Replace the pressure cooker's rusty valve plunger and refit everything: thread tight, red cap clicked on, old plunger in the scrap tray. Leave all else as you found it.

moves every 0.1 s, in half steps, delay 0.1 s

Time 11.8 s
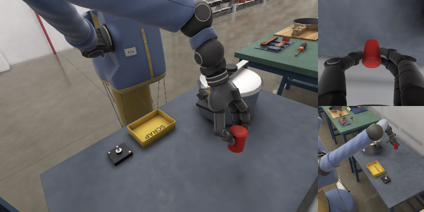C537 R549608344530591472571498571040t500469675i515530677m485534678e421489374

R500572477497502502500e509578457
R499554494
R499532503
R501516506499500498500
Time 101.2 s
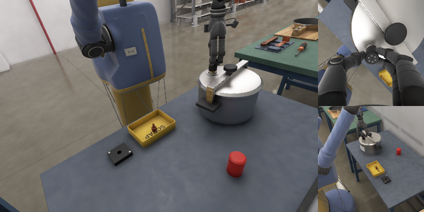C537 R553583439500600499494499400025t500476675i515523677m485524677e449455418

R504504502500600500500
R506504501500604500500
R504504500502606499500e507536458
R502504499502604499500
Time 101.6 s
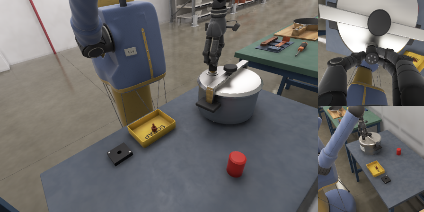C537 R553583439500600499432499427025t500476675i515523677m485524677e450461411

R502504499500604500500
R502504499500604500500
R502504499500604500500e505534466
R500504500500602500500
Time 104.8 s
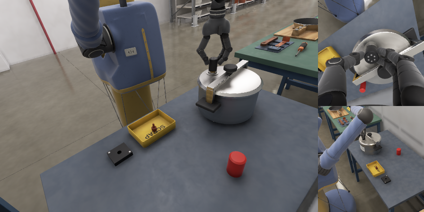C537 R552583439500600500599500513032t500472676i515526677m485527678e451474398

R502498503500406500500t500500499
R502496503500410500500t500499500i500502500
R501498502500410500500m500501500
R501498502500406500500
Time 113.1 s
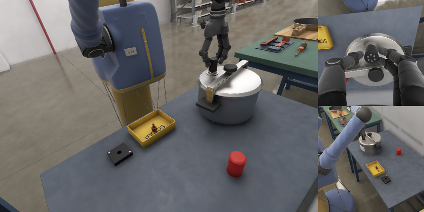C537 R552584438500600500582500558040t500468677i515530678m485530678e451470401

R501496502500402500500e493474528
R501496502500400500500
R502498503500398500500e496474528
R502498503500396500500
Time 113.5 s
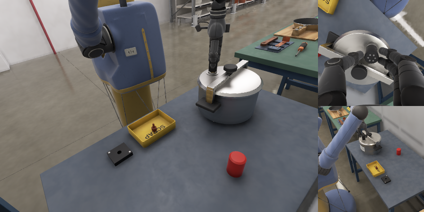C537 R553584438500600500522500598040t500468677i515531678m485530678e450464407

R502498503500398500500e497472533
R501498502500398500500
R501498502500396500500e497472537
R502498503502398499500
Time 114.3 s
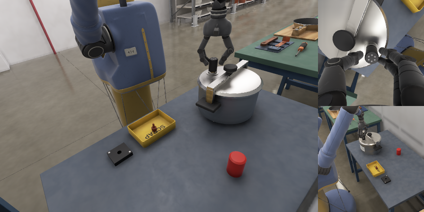C537 R553584439500600500403500526040t500468677i515531678m485530678e449452423

R500496504502396499500e498476543
R500498504500396500500
R500498504500398500500
R499498503500396500500e503480543
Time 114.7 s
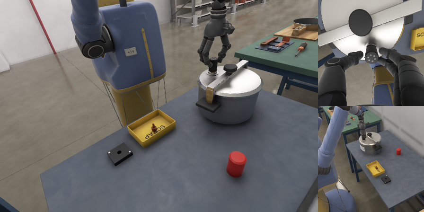C537 R553584439500600500408500460040t500468677i515531678m485530678e449447433

R499498503502396499500
R500496504502396499500e503482547
R499498503500410500500e502490527
R499498503499430498500e500504488
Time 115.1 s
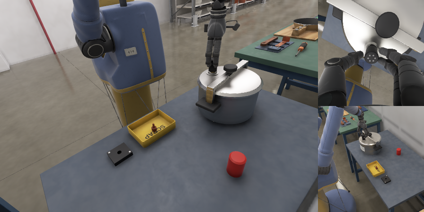C537 R553584439500600500470500405040t500468677i515531678m485530678e449443443

R501498502500458500500e497510469
R500498500500482500500
hold
hold
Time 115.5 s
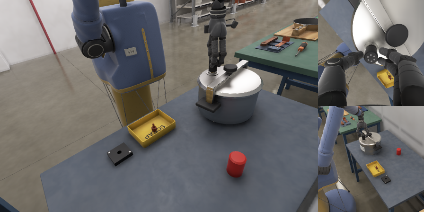C537 R553584439500600500504500400040t500468677i515531678m485530678e449443440

R500498504
hold
Rt500505500i500495500m500496500
Ri500497500m500498500
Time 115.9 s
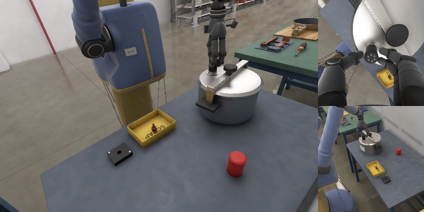C537 R553584439500600500505500400040t500468677i515531678m485530678e449443441

Rt500510497i500492498m500492498
Rt500501500i500497500m500497500
Rt500499500i500496500m500496500
Rt500506499i500497500m500497500
Rt500522492i500486495m500486495
Rt500534484i500477491m500477491
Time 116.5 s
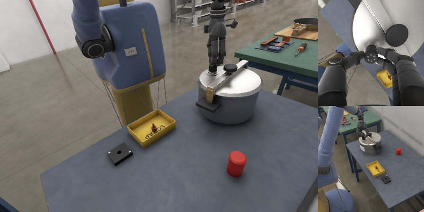C537 R553584439500600500505500400028t500474676i515524677m485524677e449443441

R501498502500504500500t500536482i500474489m500475489
R501500502500518500500t500536482i500473489m500474489e500518458
R501500502500538500500
R500500500500568500500
R501500502500592500500t500535483m500474490
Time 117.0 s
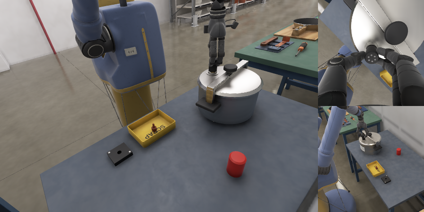C537 R553584439500600500491500400025t500475675i515523677m485523677e448446435

R501500502500604500500
R500500500500604500500
R501500502500604500500
R501500502500604500500e506530456
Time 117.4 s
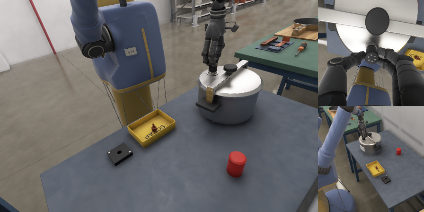C537 R553584439500600500428500430025t500475675i515523677m485523677e448451424

R501500502501604502500
R501500502500604500500
R500500500498604501500e506530461
R499500503498604501500
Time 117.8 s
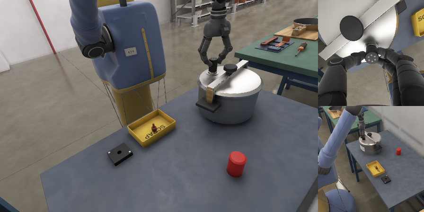C537 R553584439500600500400500499025t500476675i515523677m485523677e449457415

R499500503500604500500e507532465
R499500503500604500500
R499500503500604500500
R499500503498604501500e509530469
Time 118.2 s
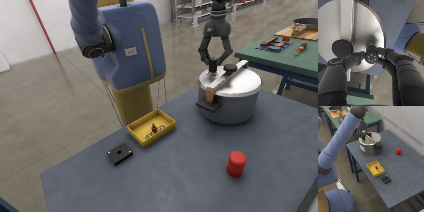C537 R553584438500600500421500562025t500476675i515523677m485523677e450463408

R499500503498600501500
R500500504498594501500e506518482
R500500504500590500500e503512489
R500500504500592500500
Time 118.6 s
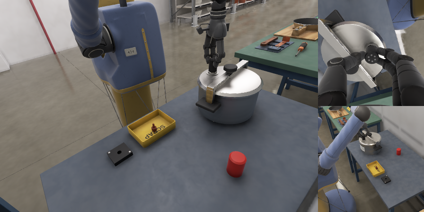C537 R553584438500600500484500599025t500476675i515523677m485523677e451469402

R500500504498596501500e507526477
R500500504498598501500
R501500506498598501500e510526478
R500500504500598500500
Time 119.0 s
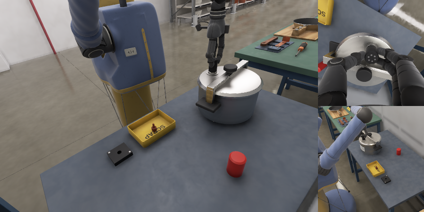C537 R552584438500600500559500581025t500475675i515523677m485523677e452473398

R502500503498598501500e509526480
R502500503498592501500e506514491
R503500505498576501500e500486512
R502500503500552500500e495472522
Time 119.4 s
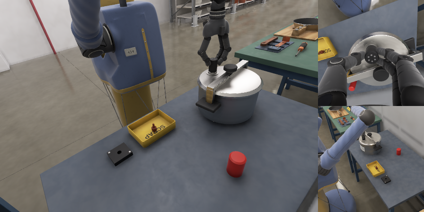C537 R552584439500600500597500523025t500475675i515523677m485523677e453477395

R502498503500526500500
hold
hold
Rt500530486i500477491m500477491
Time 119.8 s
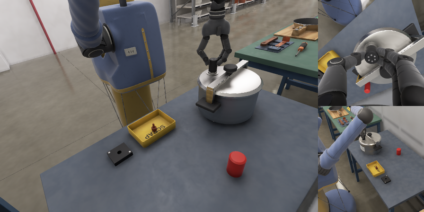C537 R552584439500600500600500500025t500475675i515523677m485523677e452474397

Rt500513495i500490497m500490497
R502498503500496500500t500499500i500501500m500501500
R502500503500492500500t500498500i500502500m500502500
R501500502498482501500t500498500i500503500m500503500
R501500502498468501500t500498500i500503500m500503500
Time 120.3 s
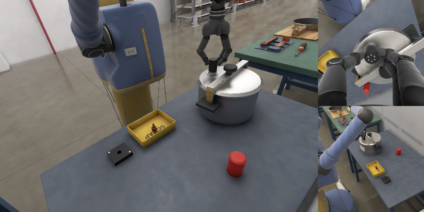C537 R552584439500600500600500502029t500473676i515525677m485524677e452474397

R501498502500440500500e496484517
R501498502500414500500
R501496502500402500500e494474525
R501498502500402500500t500499500i500502500m500502500
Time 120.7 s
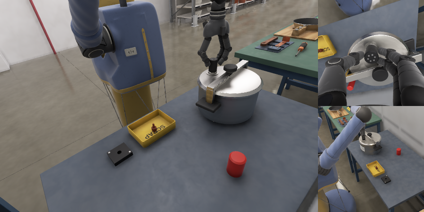C537 R552584438500600500594500534034t500471676i515527677m485527677e451470401

R501498502500402500500e494474525
R501498502500400500500
R501496502500400500500t500499501i500501501m500501501e495472529
R501498502500398500500m500501501
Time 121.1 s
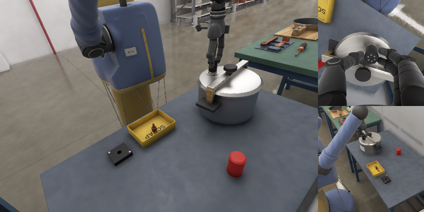C537 R552584438500600500539500592037t500470676i515529677m485529677e450464407

R502498503500396500500m500501501e498472534
R502498503500396500500t500499500
R502496503500396500500e497474537
R502498503502398499500i500501500
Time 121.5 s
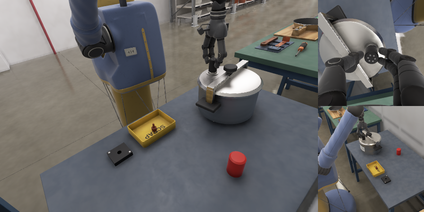C537 R553584438500600499465500594039t500469677i515530678m485530678e449458414

R502498503502398499500e500474538
R501498502500396500500
R500496504500394500500
R500498504500398500500e499478540
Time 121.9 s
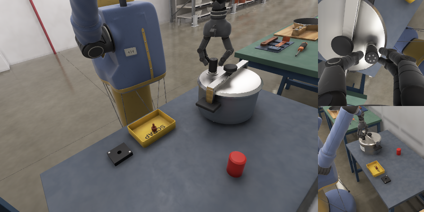C537 R553584439500600500410500543040t500468677i515531678m485530678e449452423

R499498503502398499500
R500498504500398500500e501478544
R500498504499396498500
R500498504499396498500e503478547
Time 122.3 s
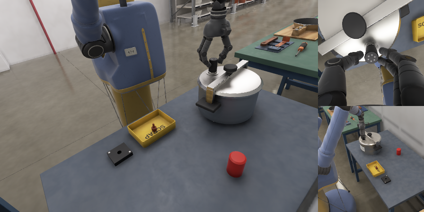C537 R553584439499600500405499469040t500468677i515531678m485530678e449447432

R499498503502398499500
R499496503502396499500e505484546
R499496503500396500500
R499498503500410500500e507494526
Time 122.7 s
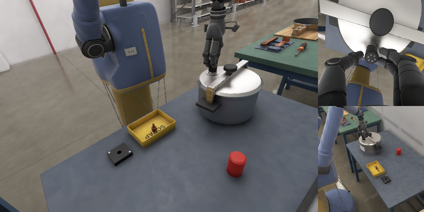C537 R553584439500600500453500412040t500468677i515531678m485530678e449442443

R499498503500430500500e502506485
R500500500500458500500e500510469
R501498502500482500500
hold
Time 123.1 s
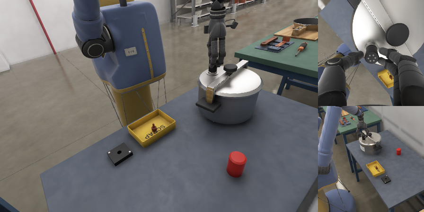C537 R553584439500600500504500400040t500468677i515531678m485530678e449442444

hold
hold
hold
Rt500505500i500495500m500495500
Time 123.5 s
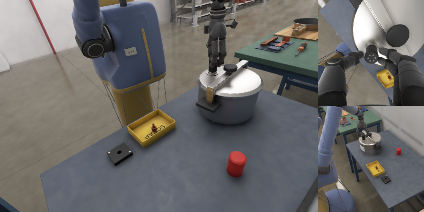C537 R553584439500600500506500400040t500468677i515531678m485530678e449442444

Rt500504500i500497500m500497500
R499498503t500511497i500492498m500492498
Rt500504500i500496500m500496500
Rt500499500i500495500m500496500
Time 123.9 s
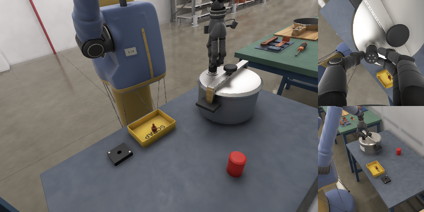C537 R552584439500600500506500400030t500473676i515526677m485525677e449442444

Rt500509497i500494498m500494498
Rt500524490i500483494m500483494
Rt500536482i500474489m500474489
R501498502500504500500t500536482i500474489m500474489e502506487
R501500502500518500500t500536482i500473489m500473489e499518456
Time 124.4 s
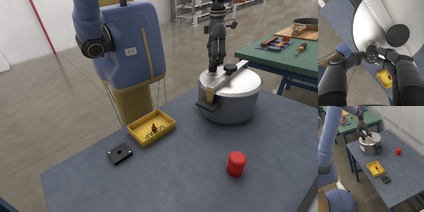C537 R553584439500600500505500400026t500475675i515524677m485523677e449442444

R501500502500536500500t500535483e497536419
R501500502500564500500e499542411
R501500502500586500500
R501500502500596500500
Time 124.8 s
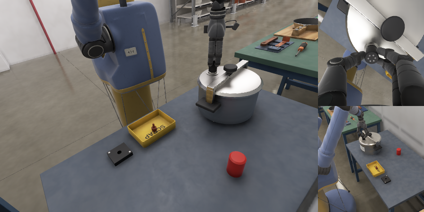C537 R553584439500600500471500404025t500475675i515523677m485523677e448448431

R501502502500602500500
R501500502500606500500e508530455
R501500502501604502500
R501502502501604502500
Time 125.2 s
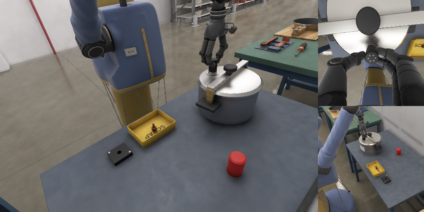C537 R553584439500600500413500450025t500475675i515523677m485523677e448453421

R500500500498606501500e506530461
R499500503498604501500
R499500503498604501500e507530465
R499500503500604500500
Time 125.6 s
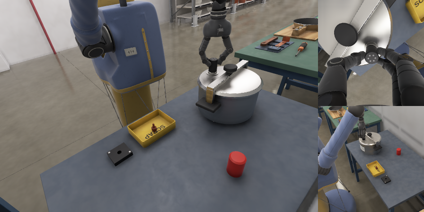C537 R553584439500600500403500524025t500475675i515523677m485523677e450460412

R499500503500602500500e507530465
R499500503500600500500
R499500503498598501500
R499500503498598501500e508530474
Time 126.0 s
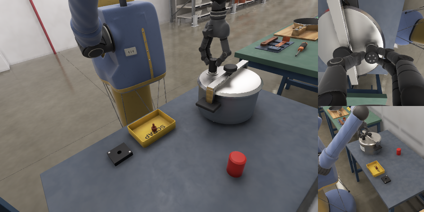C537 R553584438500600500445500584025t500475675i515523677m485523677e450466405

R500500504498596501500e504514488
R500500504500590500500e504510491
R500500504500590500500
R500500504498596501500
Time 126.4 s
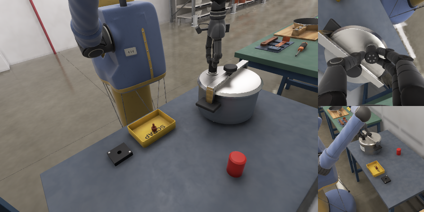C537 R552584438500600500512500599025t500475675i515523677m485523677e451469401

R500500504498598501500e510528478
R500500504498600501500
R500500504500598500500e505520485
R500500504500588500500e499496506
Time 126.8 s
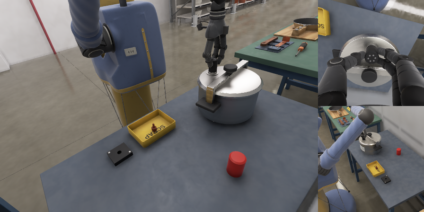C537 R552584438500600500575500567025t500475675i515523677m485523677e452475396

R500500504498578501500e501492509
R502500503498562501500
R502500503500548500500
R502500503500534500500
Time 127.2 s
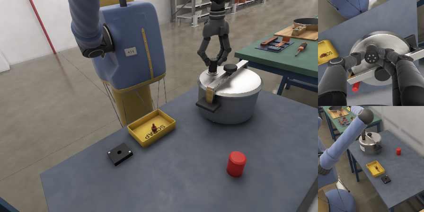C537 R552584439500600500598500520025t500475675i515523677m485523677e452475397

R502500503500526500500e503504498
R502500503500520500500e501494506
R502500503500516500500e501490509
hold
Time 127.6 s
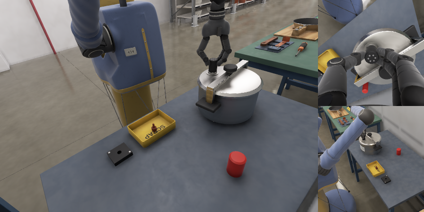C537 R552584439500600500600500504025t500475675i515523677m485523677e452476396

hold
Rt500533484i500475490m500474490
Rt500517494i500488496m500487496
Rt500499500i500500501m500500501
Rt500498500i500501500m500501500
Rt500498500i500503500m500503500
R499500503t500498500i500504500m500504500
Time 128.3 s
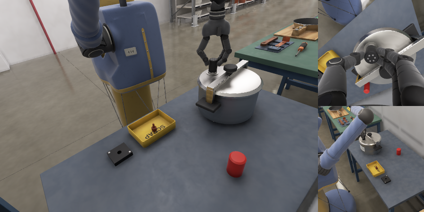C537 R552584439500600500600500500029t500472676i515524678m485524678e452475397

R499498503t500492500i500511500m500511500
Rt500484500i500514500m500514500
Rt500488500i500512500
hold
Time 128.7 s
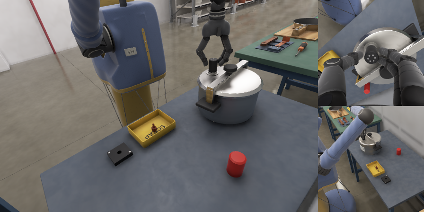C537 R552585439500600500600500500041t500467676i515531678m485531678e452475397

Rt500499501
hold
Rm500501501
hold
R499496503
R499488503
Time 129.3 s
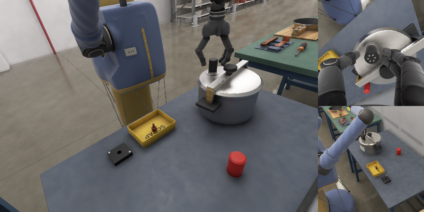C537 R552585439500600500600500500060t500458677i515540678m485541678e452475397

R499478503
R501466502
R501458502
R498460489497498499500
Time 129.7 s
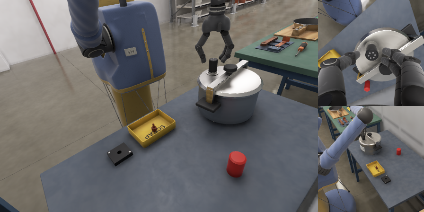C537 R552579439501600500600499500060t500458677i515540678m485541678e451473398

R496468470496496498500
R489476441491492489500e449486489
R482488417484488477500e420490474
R476496404477482470500
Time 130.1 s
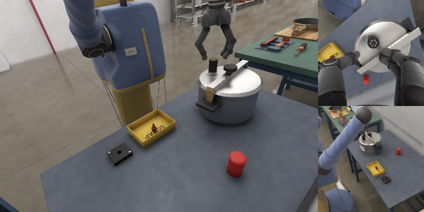C537 R550574429506600495600494505060t500458677i515540678m485541678e444469398

R476502400470480467500
R479508398469478469500
R480514399473478475500e409528455
R481520397479476485500e420534458
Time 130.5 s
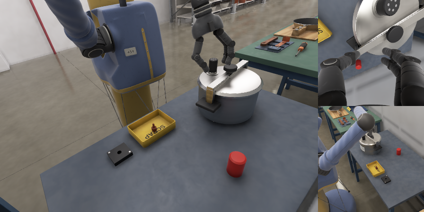C537 R546574407530593479594475523060t500458677i515540678m485541678e423470389

R484524397482476494500e437536459
R485528396487476501500e453538461
R488534400489476505500e462540465
R489538399488476507500e474540469
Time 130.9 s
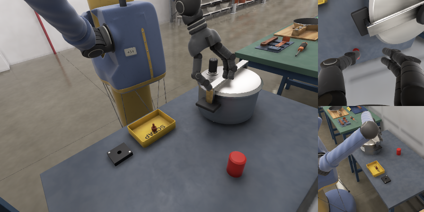C537 R543579387537590475588475539060t500458677i515540678m485541678e410477381

R490542403490478511500e488536472
R494548407491478512500e504532476
R497556408490480513500
R501560415487482513500
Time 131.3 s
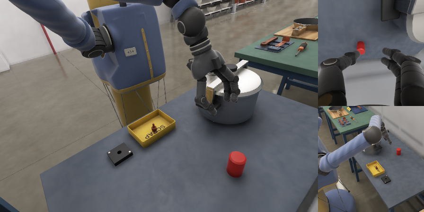C537 R541590363534591476581485557060t500458677i515540678m485541678e407484376

R505570420487484513500
R509572434487486510500e538536481
R513572449488488507500e537534484
R513556468490492504500e529530487
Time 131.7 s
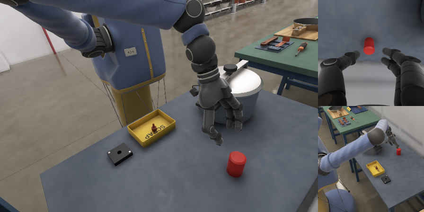C537 R542606346529592472574497567060t500458677i515540678m485541678e413491372

R511538484496496500500
R507516496
R503504501
R502498503
